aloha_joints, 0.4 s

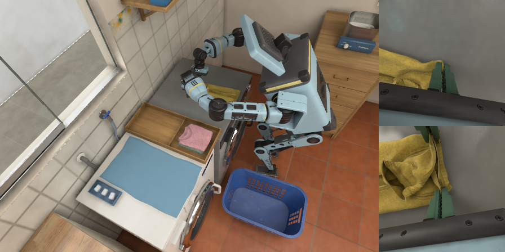R joints 125 18 -91 70 -79 78 -36, 619 -46 868, 1 27 -96, 100 -6 -1, 3. L joints 126 17 -92 65 103 -80 -47, 631 63 867, -2 -25 -97, 100 -7 0, 4. Torso joints 321. Base. Camera 244 1070 2023, 24 -53 -82, -95 -28 -10
[2.191, 0.297, -1.609, 1.127, 1.804, -1.398, -0.825, 0.04, 2.176, 0.313, -1.582, 1.218, -1.376, 1.358, -0.623, 0.03, 0.321, 0.000, 0.000, 0.000]

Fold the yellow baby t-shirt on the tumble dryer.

[2.198, 0.249, -1.592, 1.016, 1.811, -1.433, -0.883, 0.00, 2.185, 0.276, -1.570, 1.125, -1.362, 1.387, -0.676, 0.00, 0.321, 0.000, 0.000, 0.000]
